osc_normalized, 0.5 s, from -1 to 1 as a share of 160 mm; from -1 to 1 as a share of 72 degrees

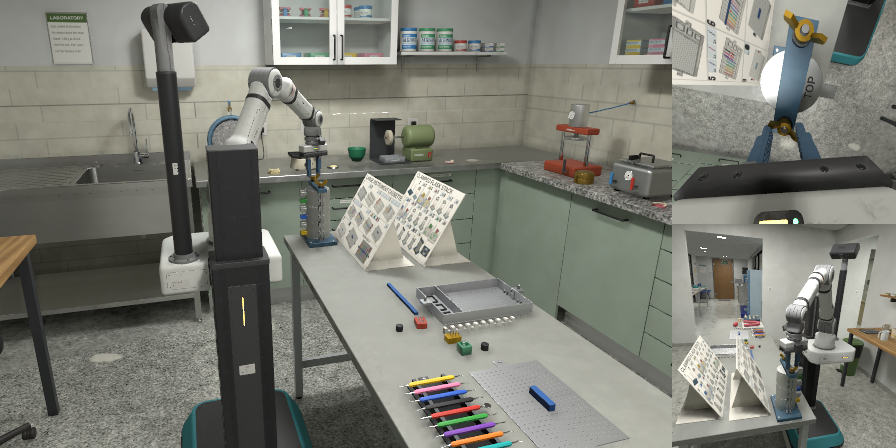R 499 -381 274, 0 0 -100, -27 96 0, 33. Base. Camera -1548 109 713, 92 -26 -30, -28 -96 0

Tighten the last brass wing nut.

[0.000, 0.000, 0.000, -0.001, 0.001, -0.082, 0.45, 0.000, 0.000, 0.000]
